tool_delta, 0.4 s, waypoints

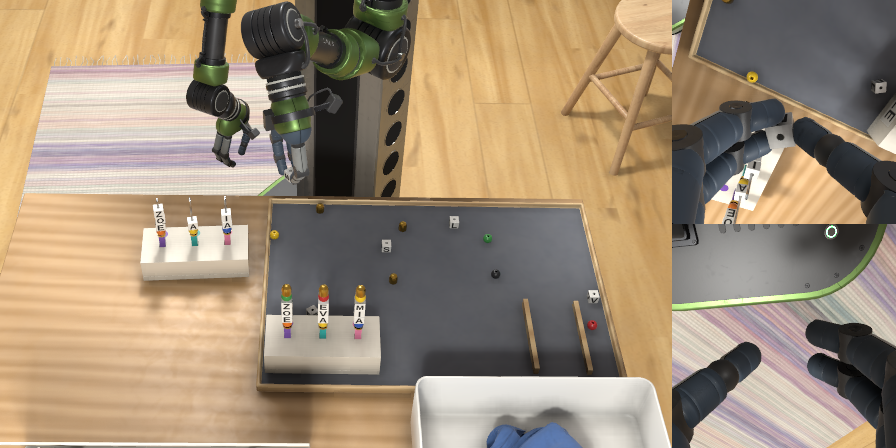R -208 1596 1721, -1 100 0, -62 0 -78, 27, tips 0 -23 145, 12 22 147, -12 22 147. L -46 1078 1127, 1 100 0, 36 -1 -93, 7, tips 0 13 145, 12 -8 145, -12 -13 147. Base. Camera 2102, 2 73 68, 100 -2 0

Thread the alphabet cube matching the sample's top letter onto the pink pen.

R500500500500500500499t500500500i500500500m500500500 L396476495500499537493t500494498i500501500m500509496 B500500500
